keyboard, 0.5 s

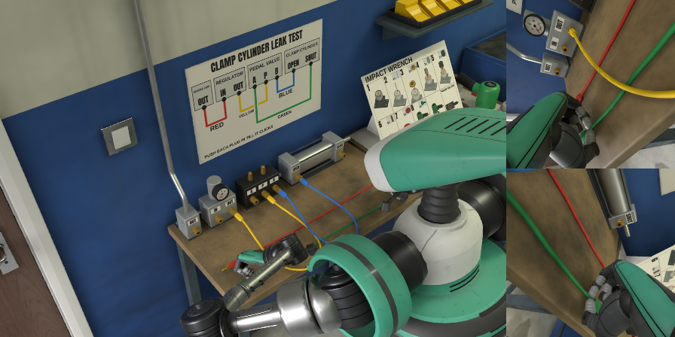R 391 1140 1258, 38 88 28, -56 -2 83, 0, tips 17 37 106, 19 54 108, 6 43 74, -10 40 66, -21 39 59. L -84 1140 934, -40 88 -25, 56 2 -83, 0, tips 17 -38 106, 19 -55 107, 7 -44 74, -10 -40 66, -21 -39 59. Base. Camera 1139, -4 62 78, 100 6 0

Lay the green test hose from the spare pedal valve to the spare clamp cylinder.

R> a1 r13 s1 thumb 2 16 -14 index 3 -13 -13 middle 0 0 -4 ring 0 0 -4 little 1 0 -3 L> d1 r13 w1 thumb 3 -15 -12 index 4 13 -12 middle 0 0 -5 ring 0 0 -4 little 1 1 -4
